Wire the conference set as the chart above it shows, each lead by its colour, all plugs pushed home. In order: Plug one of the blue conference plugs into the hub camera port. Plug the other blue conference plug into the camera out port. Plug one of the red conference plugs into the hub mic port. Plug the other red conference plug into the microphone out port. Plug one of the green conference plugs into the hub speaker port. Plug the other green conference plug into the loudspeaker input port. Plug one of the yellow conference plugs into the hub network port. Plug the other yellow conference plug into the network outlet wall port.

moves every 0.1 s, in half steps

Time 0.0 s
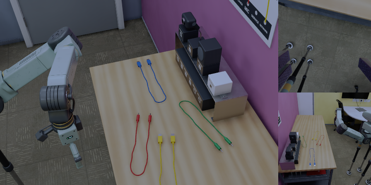C545 R434729410500600500545500410120e423689498

hold
B504501498
B513503493
B527505485
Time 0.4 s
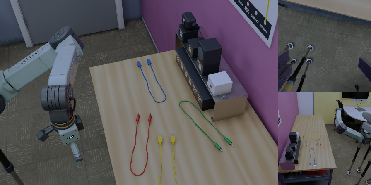C545 R436729411500600500543500410120e425689498

B541508478
B552510472
B558511468
B563512465
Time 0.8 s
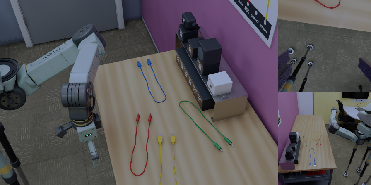C545 R450729412500600500536500407120e445689500

B564512465
B563512465
B557511468
B549510473
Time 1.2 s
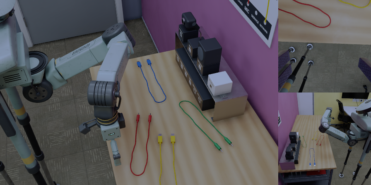C545 R467730413500600500527500404120e470689500

B539508479
B527505485
B513502492
hold
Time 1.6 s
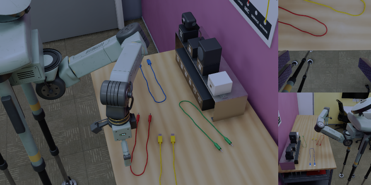C545 R474730412500600500523500403120e483689500

hold
hold
hold
hold
hold
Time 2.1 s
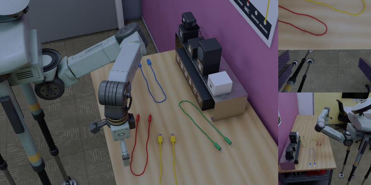C545 R473729412500600500523500403120e482689500

R502498521500500498500
R503494544
R506488573501500494500
R508486591502500492500
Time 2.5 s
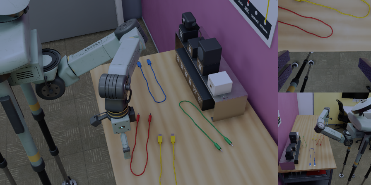C545 R474728420502600500523500403120e481689507

R511484608504500493500
R511484618504500493500
R512484623504500493500
R511482625504500493500e449516608
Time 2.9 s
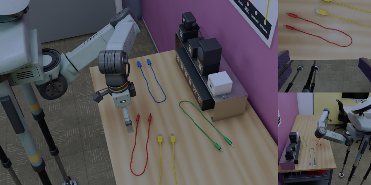C545 R476725444508600501523499403120e475692529

R511482625504500491500e427498610
R511482627504498491500e403484613
R509482624506498493500e400488602
R511482625506500493500e387490595
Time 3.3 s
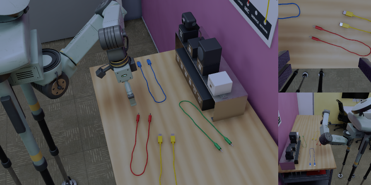C545 R479721470515599503524499403120e457691552

R511482625504500491500e385498583
R511482625504500491500e377498573
R511482625504500491500e371498563
R510482620504500491500e376500546
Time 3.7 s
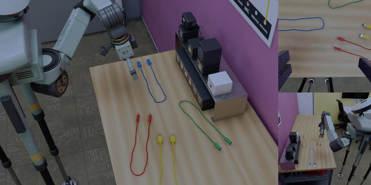C545 R481718495521598504523499403120e432691569

R509484608504498493500e397506534
R507486593503498495500e423514525
R508488571503500495500e440504514
R505494546503500496500e450492504
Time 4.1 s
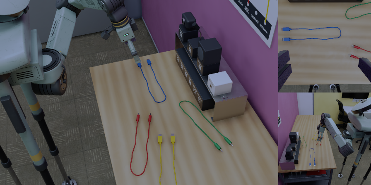C545 R483715515526596506523499403120e414694574

R503496523e468486498
hold
R502500500
hold
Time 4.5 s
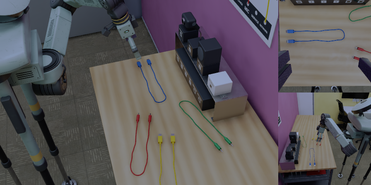C545 R483714518527596506523500403120e410692574

R500502502500498500494
R503512513500486500500
R507526526500472502484
R514540544497456504500
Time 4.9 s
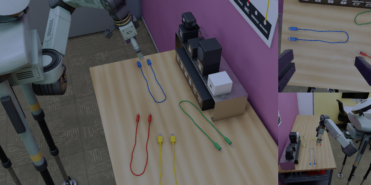C545 R484717521525596509533500405110e409692574

R517554559497440505478
R521566570494426507500
R521572576494418507475
R522574580495414505500
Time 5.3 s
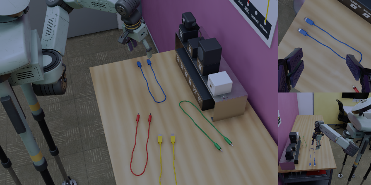C545 R488730534514598515573500432082e407691574

R524576582493412505476
R522576580491414502500
R523572576492418500480
R521566570494426501500
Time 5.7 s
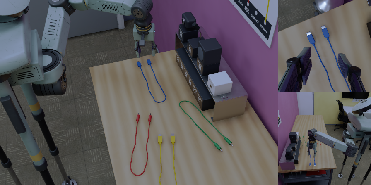C545 R494747553501599514600500494049e408693575

R519556559494436499492e511512504
R514540542496454499500
R509526528498468498500
R505514513498484498500
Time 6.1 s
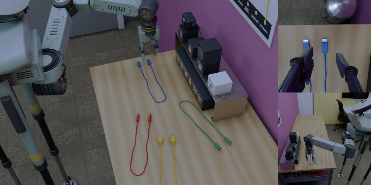C545 R496755561497599510597500525045e410695576

hold
hold
hold
hold
R500516498502500500491
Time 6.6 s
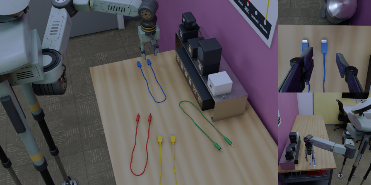C545 R496755561498599510597500525045e410695576

R499534496502500500485
R499546494
R499548496
R500540498
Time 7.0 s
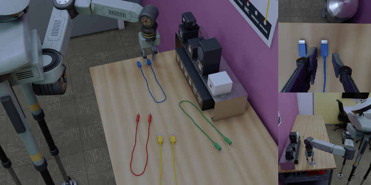C545 R496763560497599511597500525030e411699577

R500530500
R500516500
hold
hold
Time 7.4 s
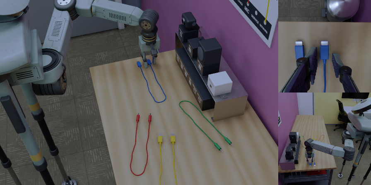C545 R496767560497599511597500525029e411700577

hold
R500504500500498500471
hold
R500502500500500500500
hold
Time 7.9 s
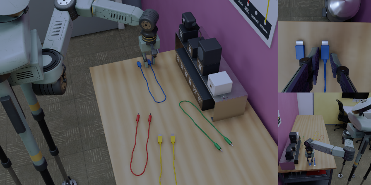C545 R496767560497599510597500526022e411700577

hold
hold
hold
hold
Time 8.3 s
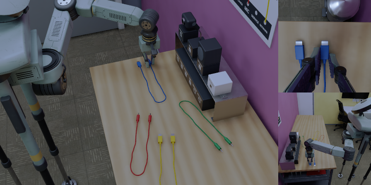C545 R496767560497599510597500525015e411700577

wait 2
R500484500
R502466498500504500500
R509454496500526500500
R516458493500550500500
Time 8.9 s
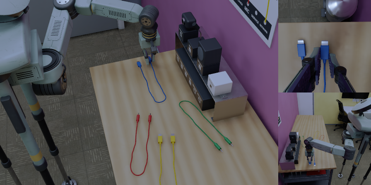C545 R497761559498599511598500519016e411698577

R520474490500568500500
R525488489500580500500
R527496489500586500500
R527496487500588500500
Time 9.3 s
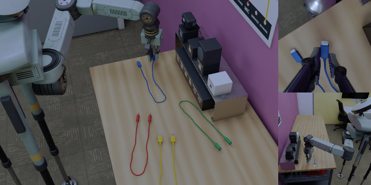C545 R502757557504599510593500465016e413701577

R527496487500586500500
R527496487500586498500
R527498489500586498500
R529500490500582498500
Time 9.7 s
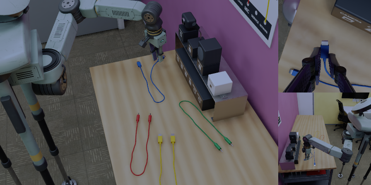C545 R507757555509599506556500417015e416706578

R536510495502562500500
R543522501502540500500
R540520506500518500500
R531510506
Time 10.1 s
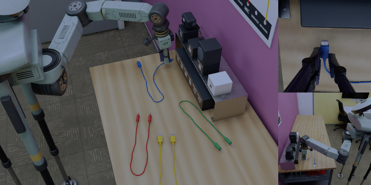C545 R515760554510599503526500404015e423710578

R517502506500500498500
hold
hold
hold
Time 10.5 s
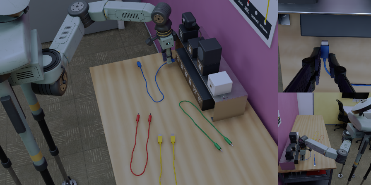C545 R517760555511599503526500403015e424710577

hold
R506500501500502500500
R512500502
R512500502
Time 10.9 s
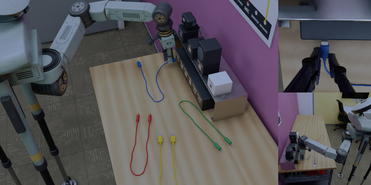C545 R519760555511599503525500403015e425710577

R511500504
R511500504
R512500502
hold
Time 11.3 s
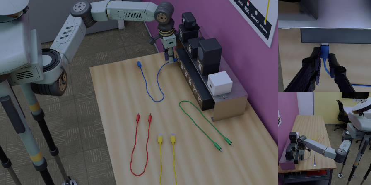C545 R520760556510599503526500403015e427710577

hold
R500500500
R492500498
R490500498500502498500
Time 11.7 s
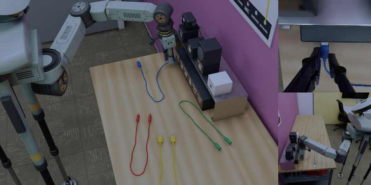C545 R519760555511599503525500403015e426710577

hold
hold
hold
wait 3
R498500500
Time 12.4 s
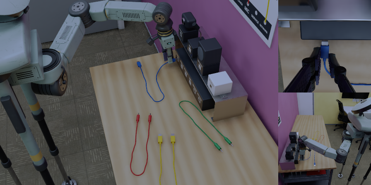C545 R519760555511599503525500403015e425710577

hold
hold
hold
R502498500
R504496501
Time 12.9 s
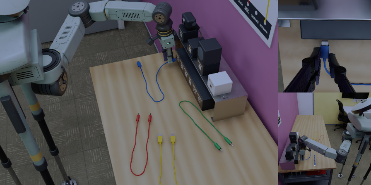C545 R519760555511599503525500403015e425710577

R508498502
R510500502
R512500502
R512500502
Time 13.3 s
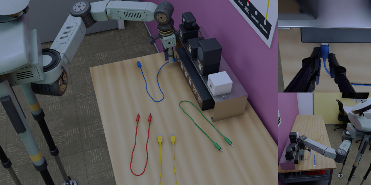C545 R520760556510599503525500403015e427710577

hold
hold
R500500500
R492500498
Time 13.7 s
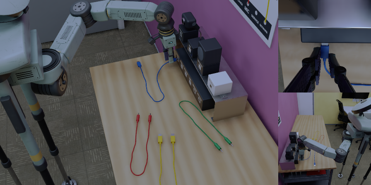C545 R520760556511599503525500403015e427710577

R490498498
R494498499
hold
hold
R500504500500498500500
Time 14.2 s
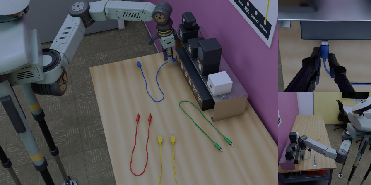C545 R519759555511599503525500403015e425710577

R500506500
R502506500500498500500
hold
R506500501
